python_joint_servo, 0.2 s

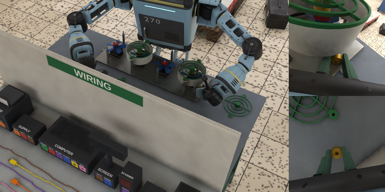R joints 100 31 -85 70 -98 87 -92, 597 -226 65, 0 0 -100, 75 66 0, 25. L joints 98 57 -111 88 -46 94 -130, 321 304 28, -75 -42 -51, -48 88 0, 25. Torso joints 459. Base. Camera 1756 451 1445, -65 -21 -73, -32 95 1
right.servo_j([1.740, 0.539, -1.487, 1.229, -1.712, 1.512, -1.608])
right.gripper.move(0.025)
left.servo_j([1.714, 0.992, -1.936, 1.542, -0.804, 1.638, -2.264])
left.gripper.move(0.025)
torso.move(0.459)
base.move(0.000, 0.000, 0.000)

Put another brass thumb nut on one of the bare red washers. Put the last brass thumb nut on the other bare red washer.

right.gripper.move(0.017)
left.servo_j([1.714, 0.990, -1.935, 1.539, -0.804, 1.640, -2.265])
left.gripper.move(0.017)
